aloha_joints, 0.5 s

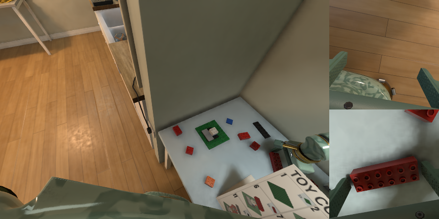R joints 86 73 -125 96 -115 54 -72, 363 -463 762, -1 -1 -100, 100 -7 -1, 110. L joints -38 2 -1 74 -10 -52 -21, -59 315 513, -20 30 -93, 84 55 0, 110. Torso joints 335. Base. Camera 139 12 1362, 58 10 -81, 16 -99 0
[-0.655, 0.039, -0.022, 1.293, -0.173, -0.912, -0.374, 1.00, 1.499, 1.271, -2.178, 1.675, -2.007, 0.935, -1.249, 1.00, 0.335, 0.000, 0.000, 0.000]

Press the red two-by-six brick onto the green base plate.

[-0.655, 0.039, -0.022, 1.293, -0.173, -0.912, -0.374, 1.00, 1.489, 1.264, -2.177, 1.665, -2.003, 0.924, -1.246, 1.00, 0.335, 0.000, 0.000, 0.001]
